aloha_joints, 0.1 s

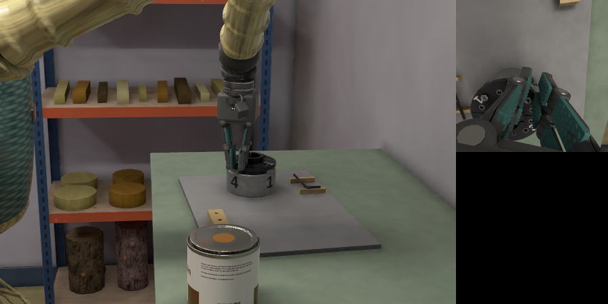R joints 119 20 56 115 108 59 15, 611 36 95, 0 0 -100, -92 40 0, 13. Torso joints 777. Base. Camera 300 -1291 517, 21 94 -29, 98 -21 2
[2.083, 0.355, 0.980, 2.011, 1.883, 1.036, 0.265, 0.11, 0.777, 0.000, 0.000, 0.000]

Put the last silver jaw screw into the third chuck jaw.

[2.088, 0.357, 0.985, 2.011, 1.890, 1.042, 0.262, 0.20, 0.777, 0.000, 0.000, 0.000]
